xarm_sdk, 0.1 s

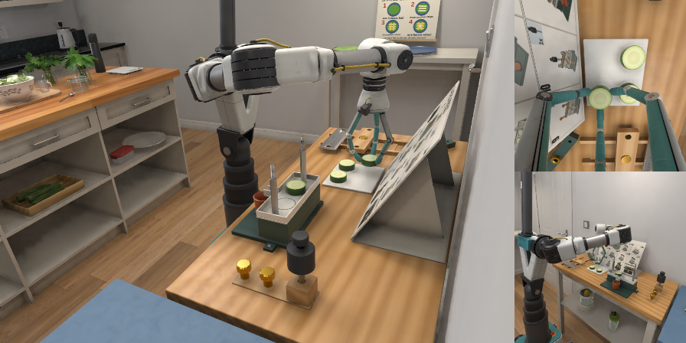R 538 -109 54, 0 0 -100, -87 50 0, 43, tips 0 -28 199, 24 14 199, -24 14 199. Base. Camera 786 -1133 539, -47 76 -44, 87 49 -8
arm.set_servo_cartesian([537.7, -108.8, 53.7, 179.9, 0.2, -119.8])
arm.set_gripper_position(208)
arm.move_thumb(0.0, -27.5, 198.9)
arm.move_index(23.8, 14.1, 199.0)
arm.move_middle(-24.3, 14.2, 199.1)
base.move(0.0, 0.0, 0.0)

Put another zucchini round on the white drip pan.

arm.set_servo_cartesian([531.7, -129.0, 113.7, 179.9, 0.2, -119.7])
arm.set_gripper_position(136)
arm.move_thumb(0.0, -19.5, 197.3)
arm.move_index(13.2, 7.8, 196.4)
arm.move_middle(-13.2, 7.9, 196.5)
base.move(0.0, 0.2, 0.0)
